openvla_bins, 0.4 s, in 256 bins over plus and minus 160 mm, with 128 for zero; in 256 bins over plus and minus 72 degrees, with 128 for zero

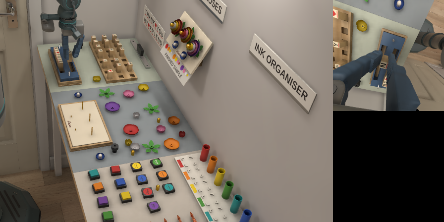R -398 -224 1706, -14 77 62, -92 13 -36, 17. Base. Camera 1886, 13 -77 -62

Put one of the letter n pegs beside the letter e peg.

106 145 130 128 128 128 0 128 128 128
